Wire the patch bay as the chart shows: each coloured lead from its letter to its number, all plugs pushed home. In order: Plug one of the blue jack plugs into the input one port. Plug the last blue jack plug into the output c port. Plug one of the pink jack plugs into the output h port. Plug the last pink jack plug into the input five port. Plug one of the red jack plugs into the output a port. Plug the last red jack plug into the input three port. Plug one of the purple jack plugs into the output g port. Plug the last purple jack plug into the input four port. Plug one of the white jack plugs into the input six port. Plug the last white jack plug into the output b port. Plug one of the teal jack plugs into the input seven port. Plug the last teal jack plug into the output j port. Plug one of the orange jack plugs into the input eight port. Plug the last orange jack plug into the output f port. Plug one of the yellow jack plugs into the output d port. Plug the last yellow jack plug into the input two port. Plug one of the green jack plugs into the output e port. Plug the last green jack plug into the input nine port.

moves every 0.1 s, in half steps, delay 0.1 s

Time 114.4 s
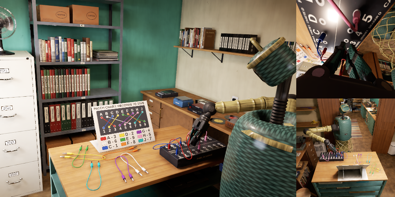C515 R573658596455585473551500414012e718592605

R500502502
R502506502
R502508502
R502508502
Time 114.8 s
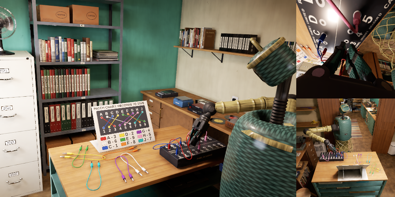C515 R573658597455585473551500414012e718592605

R502508502
R500508500
R500508498
R500506498
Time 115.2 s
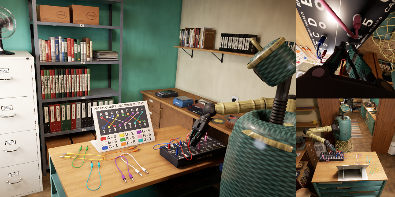C515 R574660598455585473551500414012e718593605

R500506500
R498506500
R498506500
R498506498
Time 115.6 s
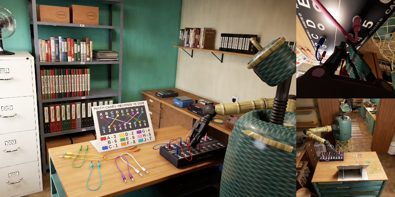C515 R574662598455585473551500414012e718593605

hold
hold
hold
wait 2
R498502498505500493500
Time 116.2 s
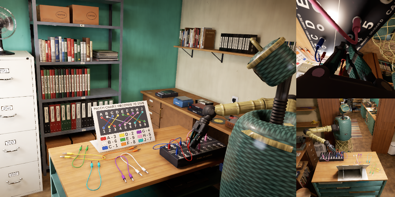C515 R574663598455585473551500414012e718593605

R498504498508500485500e470464513
R500506500514500478500
R502506500516500472500
R502508500517500470500
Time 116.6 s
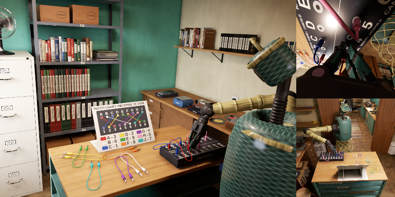C515 R573663597465591480551501414012e709582608

R500510500517500470500
R502512500514500474500e431434514
R502512500512500478500e441454513
R504516503508500485500e454472509
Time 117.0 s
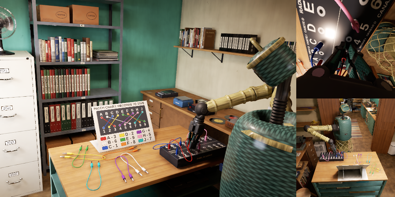C515 R573664597482598490551501414012e696568611

R504520503504500490500e473482506
R506522503
R506526503503500494500
R506524503
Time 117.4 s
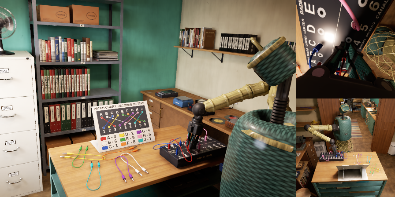C515 R572665597486599492551501414012e693566612

R506524503
hold
R502500502500500498500
hold
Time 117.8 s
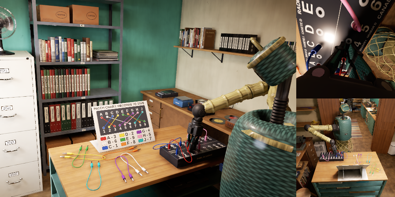C515 R573667597486599493551501414012e693566612

hold
hold
hold
hold
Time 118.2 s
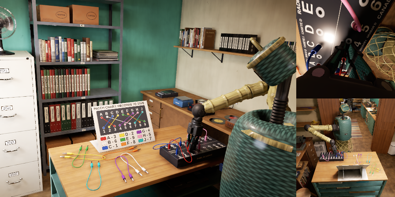C515 R572667597486599492551501414012e692566612

R500500500500500500500
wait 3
R500500500500500500511
hold
hold
